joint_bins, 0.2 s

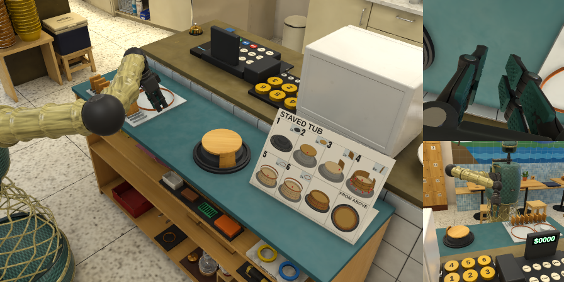R joints 135 64 46 117 86 78 -117, 691 -421 137, 27 -19 -95, 28 95 -11, 27. Torso joints 506. Camera -227 -1496 1052, 59 51 -62, 65 -76 0

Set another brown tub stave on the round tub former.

122 112 135 135 131 123 139 63 128
